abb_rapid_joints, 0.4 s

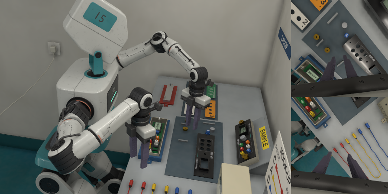R joints 132 73 -100 121 -63 109 9, 321 -324 138, 1 0 -100, 68 -74 0, 60. L joints 123 8 -120 73 129 -80 107, 508 40 74, -1 0 -100, 81 -58 0, 30. Torso joints 195. Base. Camera 461 -1283 955, -11 86 -50, 99 16 5
T_ROB_R: MoveAbsJ [132.2,73.3,-99.7,121.2,-63.1,109.4,9.1], vmax, fine, tool0;
T_ROB_R: g_MoveTo 59.9;
T_ROB_L: MoveAbsJ [122.6,8.1,-119.9,73.0,129.1,-79.5,106.7], vmax, fine, tool0;
T_ROB_L: g_MoveTo 29.9;
Set_torso [195.4];
Set_base [0.0,0.0,0.0];

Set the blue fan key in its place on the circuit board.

T_ROB_L: MoveAbsJ [113.5,5.2,-121.1,49.9,126.3,-85.2,97.5], vmax, fine, tool0;
